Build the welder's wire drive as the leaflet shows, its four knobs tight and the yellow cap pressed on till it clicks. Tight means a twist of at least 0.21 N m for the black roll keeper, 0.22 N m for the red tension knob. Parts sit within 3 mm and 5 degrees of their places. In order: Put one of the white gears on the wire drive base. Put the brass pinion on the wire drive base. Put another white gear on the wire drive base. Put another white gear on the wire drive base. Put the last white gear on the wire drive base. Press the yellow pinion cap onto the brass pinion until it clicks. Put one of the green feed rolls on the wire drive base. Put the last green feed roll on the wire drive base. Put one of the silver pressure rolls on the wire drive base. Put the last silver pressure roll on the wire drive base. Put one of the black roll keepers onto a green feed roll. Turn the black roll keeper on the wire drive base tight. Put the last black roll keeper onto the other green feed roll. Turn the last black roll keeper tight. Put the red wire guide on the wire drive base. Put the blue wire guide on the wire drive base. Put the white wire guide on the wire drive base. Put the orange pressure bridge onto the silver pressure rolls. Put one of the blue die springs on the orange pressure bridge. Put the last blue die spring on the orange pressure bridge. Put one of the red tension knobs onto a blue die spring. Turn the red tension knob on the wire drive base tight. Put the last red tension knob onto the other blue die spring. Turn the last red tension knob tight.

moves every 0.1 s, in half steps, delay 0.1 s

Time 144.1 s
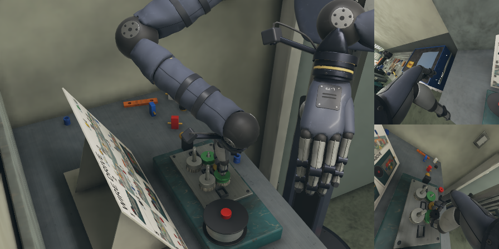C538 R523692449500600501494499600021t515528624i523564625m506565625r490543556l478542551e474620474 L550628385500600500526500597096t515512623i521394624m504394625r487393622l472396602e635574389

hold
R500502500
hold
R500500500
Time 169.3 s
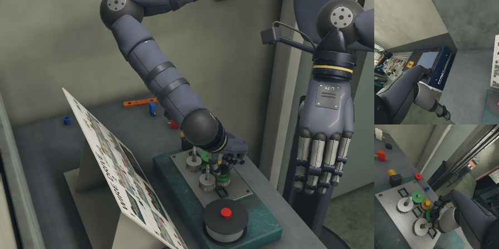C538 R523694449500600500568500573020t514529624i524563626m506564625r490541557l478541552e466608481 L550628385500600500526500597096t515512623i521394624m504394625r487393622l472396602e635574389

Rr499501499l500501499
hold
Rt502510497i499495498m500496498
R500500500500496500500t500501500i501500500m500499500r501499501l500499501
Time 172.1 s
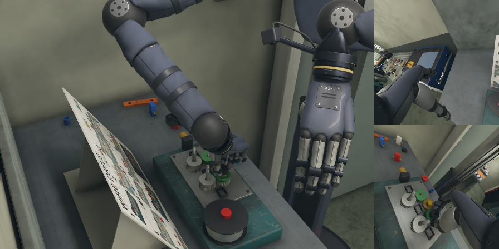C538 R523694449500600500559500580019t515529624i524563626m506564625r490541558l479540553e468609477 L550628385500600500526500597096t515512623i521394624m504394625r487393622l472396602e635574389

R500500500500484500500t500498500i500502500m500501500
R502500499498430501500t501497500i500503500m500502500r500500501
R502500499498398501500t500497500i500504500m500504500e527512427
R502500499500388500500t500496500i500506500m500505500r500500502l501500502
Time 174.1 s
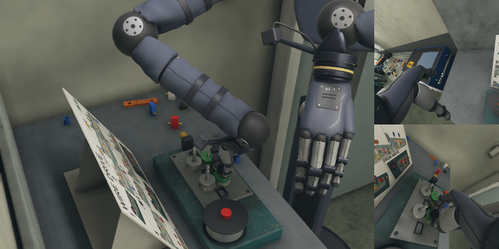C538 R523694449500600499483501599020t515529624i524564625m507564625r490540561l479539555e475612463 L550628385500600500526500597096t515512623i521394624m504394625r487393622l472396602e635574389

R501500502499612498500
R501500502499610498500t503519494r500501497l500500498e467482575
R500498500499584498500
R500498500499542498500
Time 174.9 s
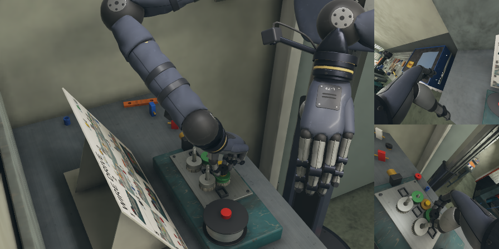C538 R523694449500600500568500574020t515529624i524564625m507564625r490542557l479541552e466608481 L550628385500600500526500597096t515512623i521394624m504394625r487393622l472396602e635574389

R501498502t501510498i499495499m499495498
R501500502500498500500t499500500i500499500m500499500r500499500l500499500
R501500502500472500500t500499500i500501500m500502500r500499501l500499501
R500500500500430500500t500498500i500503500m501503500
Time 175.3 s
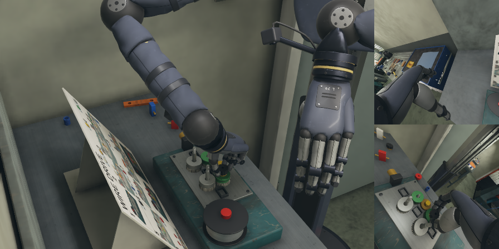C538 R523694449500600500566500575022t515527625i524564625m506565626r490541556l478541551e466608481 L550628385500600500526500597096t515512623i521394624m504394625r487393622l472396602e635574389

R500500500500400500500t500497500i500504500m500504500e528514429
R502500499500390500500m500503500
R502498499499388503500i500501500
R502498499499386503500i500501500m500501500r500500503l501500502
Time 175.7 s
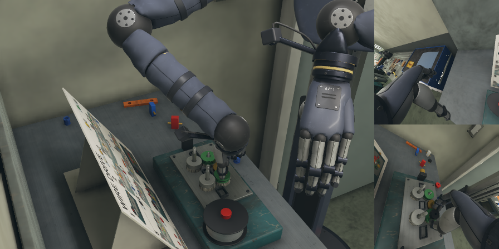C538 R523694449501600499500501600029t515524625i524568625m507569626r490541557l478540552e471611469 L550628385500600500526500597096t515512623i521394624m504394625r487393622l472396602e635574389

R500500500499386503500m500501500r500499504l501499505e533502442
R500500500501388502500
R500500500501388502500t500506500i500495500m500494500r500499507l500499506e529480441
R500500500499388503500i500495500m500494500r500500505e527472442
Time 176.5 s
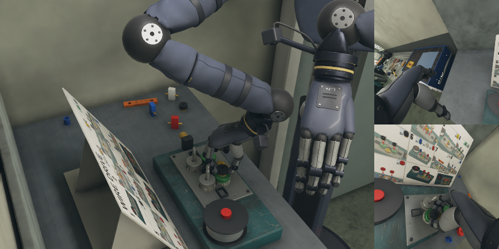C538 R523694450500600500404500526023t516527625i524564626m507565626r490540566l478539560e482608450 L550628385500600500526500597096t515512623i521394624m504394625r487393622l472396602e635574389

R500500500500600500500t501521494i498492497m499490496r500500497
R500500500500610500500t502519495l501500497
R501498502501612497500t503520494i498491497m500490496r500500497l501500497
R501498502501612497500r500500497
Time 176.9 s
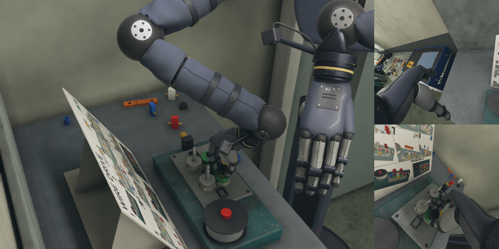C538 R523694449500600500445500583020t515529624i524564625m506564625r490540563l479539557e478610456 L550628385500600500526500597096t515512623i521394624m504394625r487393622l472396602e635574389

R501500502499612498500r500500497l500500498
R501498502500610500500r500500497l500500498
R501498502499610498500
R501500502499610498500r500501497l500501498
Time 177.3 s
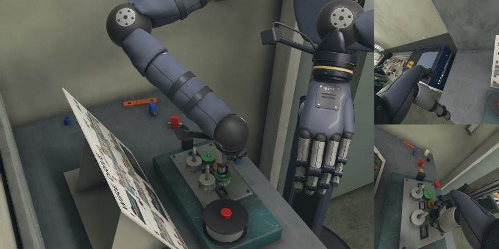C538 R523694449500600500524500597020t515529624i524564625m506564625r490540559l479539554e471610468 L550628385500600500526500597096t515512623i521394624m504394625r487393622l472396602e635574389

R501498502499586498500t501510497i499495498m500495498r500500499l500500499
R501498502500540500500t499500500i500499500m500500501r500500501l500500501
R501500502500484500500t500498500i500502500m500501500
R502500499500430500500t501498500i500503500m500503500e518508448
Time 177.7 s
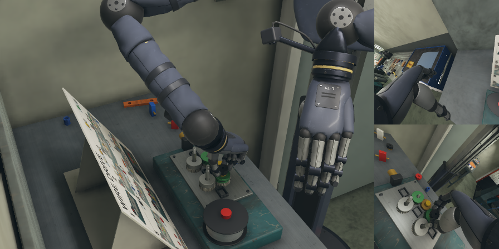C538 R523694450500600500566500575022t514527624i524564625m506565626r491540559l479539554e466608481 L550628385500600500526500597096t515512623i521394624m504394625r487393622l472396602e635574389

R502500499500398500500t501497500i500504500m500504499
R501500497498388501500
R500500500498386501500i500502500
R501498502501386502500m500501500r500500502l500500502e534504433
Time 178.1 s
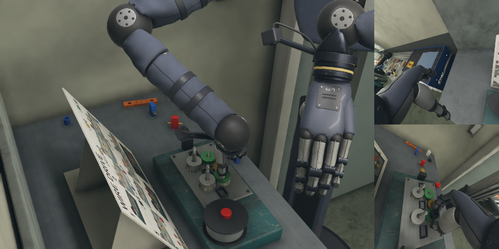C538 R523694449501600499501501600029t516524624i524568625m506568625r491540559l479539554e471610469 L550628385500600500526500597096t515512623i521394624m504394625r487393622l472396602e635574389

R500498500501386502500t499500500i500501500m500501500r500499503l501499502
R499500498499386503500r500500502l501499503
R500500500499386503500t499506500i500496500m500495500r499500505l500500504
R502500499499386503500m500495500
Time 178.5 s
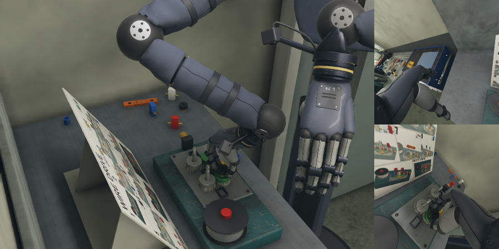C538 R523694449501600500434501575030t515524624i524569625m506569625r491539562l479539557e478611457 L550628385500600500526500597096t515512623i521394624m504394625r487393622l472396602e635574389

R502498499501414502500i500496500m500495500
R501498502500460500500t500500499i500496500m499500500
R500500500500516500500t500505499i500498500m500498499
R500500500500568500500t500513496i499495498m500494497r500501498l501500498
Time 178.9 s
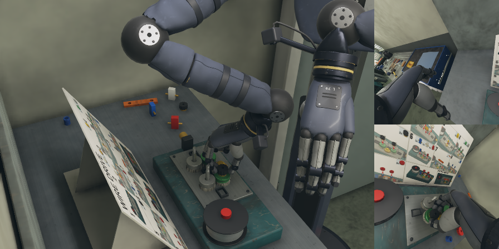C538 R523694449501600500404501527024t516527625i524565626m506566626r490540566l478539560e481609452 L550628385500600500526500597096t515512623i521394624m504394625r487393622l472396602e635574389

R500500500500600500500t501521494i498493497m500491496r500500497
R501500502500612500500i498492497m500490496l501500497
R499498503500612500500t503519494r500500497
R499498503501610497500i499491498r500500497l501501497e471494546
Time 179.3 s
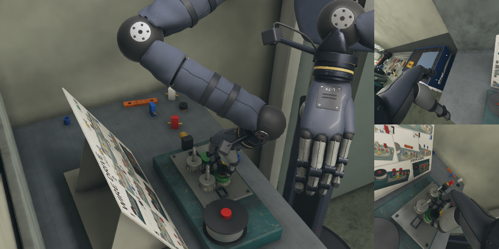C538 R524694449500600499446500584020t514530624i523565625m507565625r490540563l479539557e478612458 L550628385500600500526500597096t515512623i521394624m504394625r487393622l472396602e635574389

R501498502501610497500r500500497
R501498502499610498500i499492498m499491497r500500497l500500498
R501500502500610500500t503519494r500501497l500500498
R501500502500612500500
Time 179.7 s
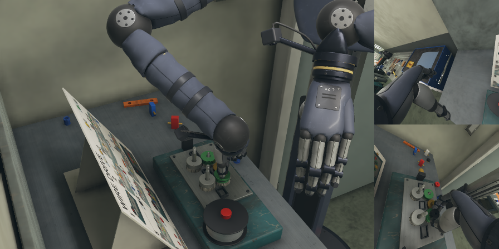C538 R523694449500600500514500599020t515530624i524564625m507565625r490540560l479540555e471611469 L550628385500600500526500597096t515512623i521394624m504394625r487393622l472396602e635575389

R501498502499586498500r500501498l500501498
R501498502499542498500
Re496490506
Rt504519494r500501499l500501499
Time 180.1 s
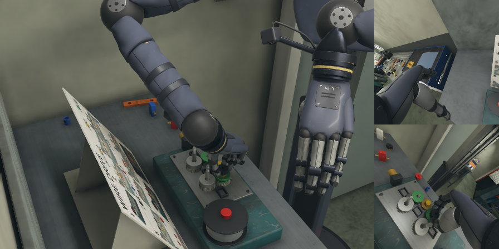C538 R523694449500600500568500574020t514530624i524564625m506565625r490541557l478541552e466609481 L550628385500600500526500597096t515512623i521394624m504394625r487393622l472396602e635574389

hold
hold
Rt501510498i499496499m500496499
R503500501498490501500t499500500i500500501m500501500r500499500l500499500
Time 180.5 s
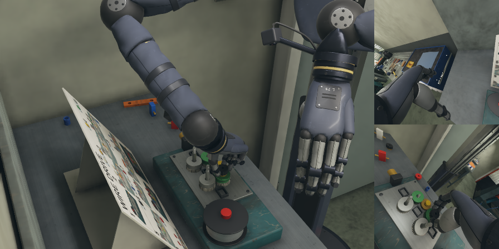C538 R523694449500600500567500574020t515529624i524564625m506564625r490542557l478542552e466608481 L550628385500600500526500597096t515512623i521394624m504394625r487393622l472396602e635574389

R503500501498452501500t500499500i500502500m500502500
R503500501500412500500t500498500i500503500m500503500
R502500499501392502500t499498499i500504499m500504500
R502500499501388502500m500502500e533510425
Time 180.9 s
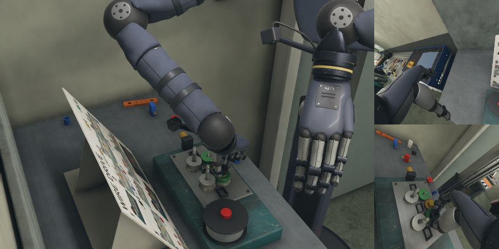C538 R523694450501600499530501595026t516526625i524567625m506567625r490541557l478541552e469610475 L550628385500600500526500597096t515512623i521394624m504394625r487393622l472396602e635574389

R500500500501386502500m500501500
R500498500501386502500t500499500r500500502l501500501
R501498502501388502500r500499502l500500503
R500500500499388503500t501503501i500497501m500496500r500500509l501498508
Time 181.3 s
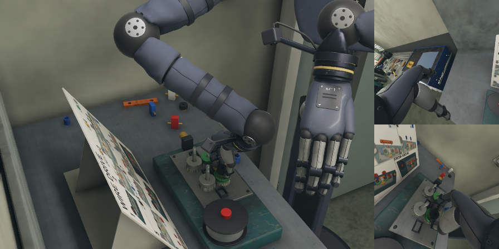C538 R524694449501600500451501587029t514525624i524569625m506569625r490540558l478541552e476612461 L550628385500600500526500597096t515512623i521394624m504394625r487393622l472396602e635574389

R500500500498388501500m500495500
R500500500500396500500t500504500i500496500e518484465
R500498500501436502500t500501500i500494500
R500498500499486503500i500494500m500501500
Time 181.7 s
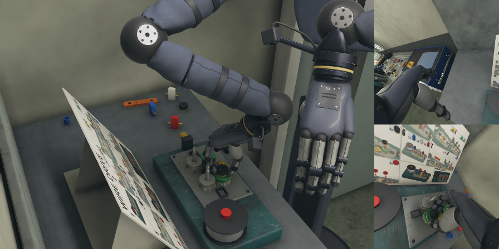C538 R523694450501600500404501528023t515527625i524566626m506565625r490540566l479539560e480610453 L550628385500600500526500597096t515512623i521394624m504394625r487393622l472396602e635574389

R500500500500544500500t500504499i499498499m500498499
R500502500500588500500t501512497i499496498m500494498r500500498l500501498
R500500500500608500500t502513497r500500497l501500497
R501500502502612499500t502514496i499494498m500494498l501500497
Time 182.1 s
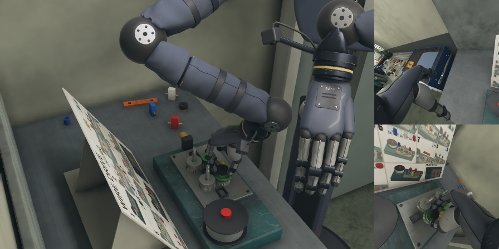C538 R523694449500600499422500563021t515528624i524564625m506564625r490540565l479539559e480611454 L550628385500600500526500597096t515512623i521394624m504394625r487393622l472396602e635574389

R501500502501612497500t502515496i499493498m500493498r500500497l501501497
R501500502499612498500t502517495i498492498m500492497r500500497l501500497
R501500502499610498500t502519494i498491497m500491496l500500498
R501500502499610498500r500500497l500500498e465486565
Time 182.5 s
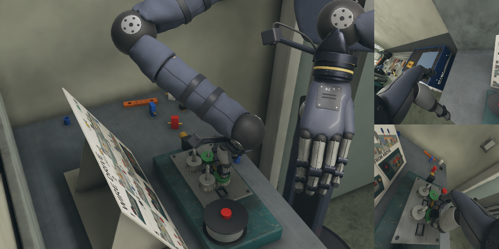C538 R523694449500600500494500600020t515529624i524564625m506564625r490540561l479539555e474612464 L550628385500600500526500597096t515512623i521394624m504394625r487393622l472396602e635574389

R501500502500610500500l500500498
R500498500500604500500t502520494r500501497l500501498
R500498500499566498500
hold
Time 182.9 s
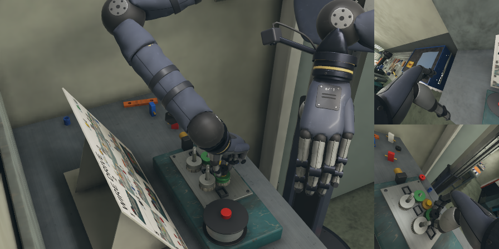C538 R523694449500600500565500576020t514529624i524564625m506564625r491541558l479540553e467609479 L550628385500600500526500597096t515512623i521394624m504394625r487393622l472396602e635575389

Rt504519494r499501499l500501499
hold
R502498499500500500500
Rr500501499l500501499
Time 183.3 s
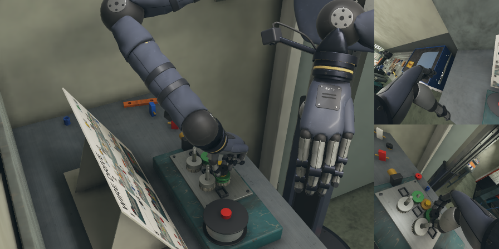C538 R523694449500600500567500574020t515529624i524564625m506564625r490542557l478541552e466608481 L550628385500600500526500597096t515512623i521394624m504394625r487393622l472396602e635574389

Rt502510498i499495499m500495499
R501500502500498500500t499500500i500499500m500499500r500499500l500499500
R503500501500472500500t500499500i500502500m500501500r500499501l500499501
R503500501500430500500t500498500i500503500m500503500
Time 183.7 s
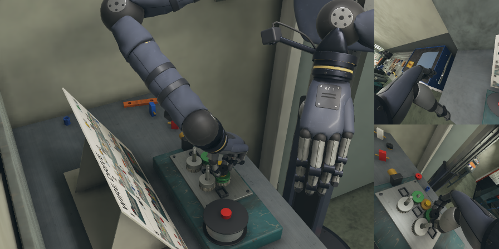C538 R523694450500600500565500576022t514527625i524564625m506564625r490542556l478541551e466609481 L550628385500600500526500597096t515512623i521394624m504394625r487393622l472396602e635574389

R500500500500400500500t500497500i500504500m500504500e529512426
R499500498499390503500
R502498499499388503500
R501498502501386502500m500501500r500500502l501499502
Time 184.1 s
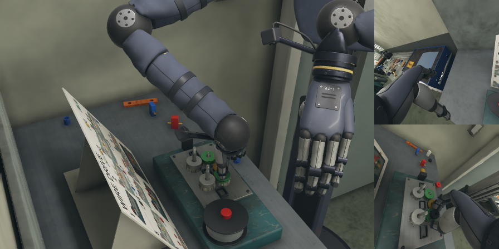C538 R523694449501600499500501600029t515524625i524568625m506568625r490541557l478541552e471611469 L550628385500600500526500597096t515512623i521394624m504394625r487393622l472396602e635574389

R498500501501386502500i500501500m500501500l501498503
R500500500499388503500r500499506l501499505e529496448
R500500500499388503500t500507500i500495500m500495500r500499507l500499506e530478439
R500500500499388503500t500506500e528470440
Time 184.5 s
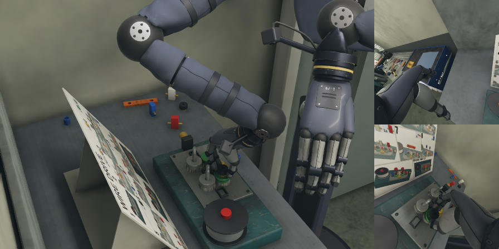C538 R524694450501600499427501568030t515524625i524569625m506569625r490540562l479539556e478612458 L550628385500600500526500597096t515512623i521394624m504394625r487393622l472396602e635574389

R500498500501414502500t500506500m500495500r500500503
R501498502501460502500t500500499i500497500m500499500
R500500500500516500500t499509498i499496499m500496499l501500499
R500500500500570500500t500516495i498492498m500493497r500500497l501501497
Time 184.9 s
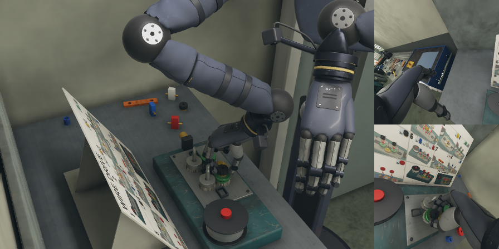C538 R524694450500600500404500527023t516527625i524565626m506565626r490540566l478539560e482607449 L550628385500600500526500597096t515512623i521394624m504394625r487393622l472396602e635574389

R500500500500602500500t501522493i498490497m500490496
R501500502502610499500t503521493r500500497l501500497
R501500502501612497500t505521494i498490497m499489496r500500497l501500498
R501498502499612498500t506520494m499489495l500500498
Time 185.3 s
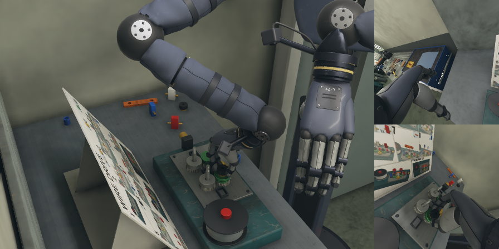C538 R523694449500600500445500584019t512530624i524564625m507565626r490540563l479539556e478610455 L550628385500600500526500597096t515512623i521394624m504394625r487393622l472396602e635574389

R501498504499610498500t507520494r500500497l500500498
R503500503499610498500
R503500503500612500500t509520494r500501497l500501498
R504498500499612498500
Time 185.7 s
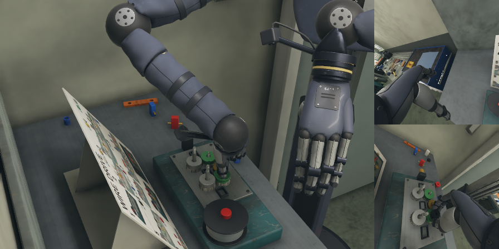C538 R523694449500600500524500597019t509530624i524562625m507565625r490540560l479539554e471610468 L549628385500600500526500597096t515512623i521394624m504394625r487393622l472396602e635574389

R504498500499588498500t513521494m499488496r500501498l500501498
R504498499499544498500
Rt518521493i498493497m499487495r499501498l500501499
hold
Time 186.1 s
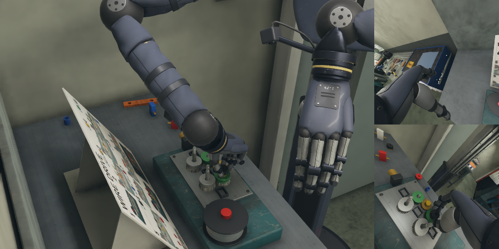C538 R523694450500600500567500574018t507530624i524562625m506564625r490541557l478541552e466608480 L550628385500600500526500597096t515512623i521394624m504394625r487393622l472396602e635574389

Rt517521493i498491497m499490496r500501499l500501499
Rt508510498i498494499m500495499
R499498503500498500500t498499500i499499500m500500501r500499501l500499500
Rt498498500i499500500m500502500r500499501l500499501
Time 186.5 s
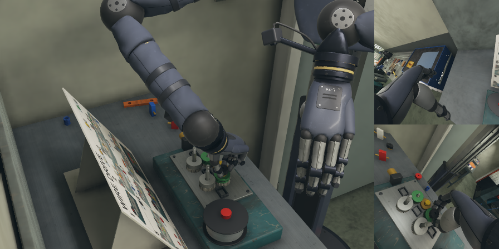C538 R524694449500600500567500575018t509530624i525564626m506564625r490542556l478542551e466608480 L550628385500600500526500597096t515512623i521394624m504394625r487393622l472396602e635574389

R501500502498498501500t500497500i500502500m500503500
R500500500498480501500t501497500i500503500m500504500
R500500500500450500500t503495500i500505500m500505500r500500502l501500502
R500500500500430500500t505496501m500503500r500499504l501499504
